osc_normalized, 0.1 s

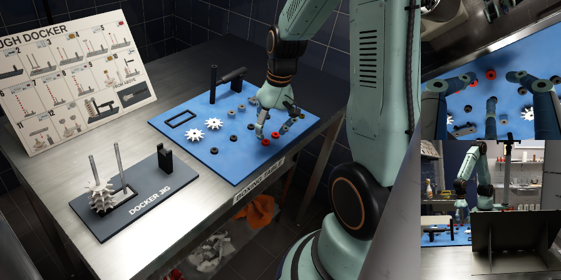R 288 -222 65, 0 -1 -100, 85 52 0, 58, tips 0 -37 146, 32 19 146, -32 19 147. Base. Camera -13 423 598, 47 -60 -65, -76 -64 4

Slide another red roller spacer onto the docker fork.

[-0.003, 0.001, -0.040, 0.000, 0.000, 0.000, 0.48, 0.000, 0.035, 0.000, -0.031, -0.018, 0.000, 0.031, -0.019, 0.000, 0.000, 0.000, 0.000]
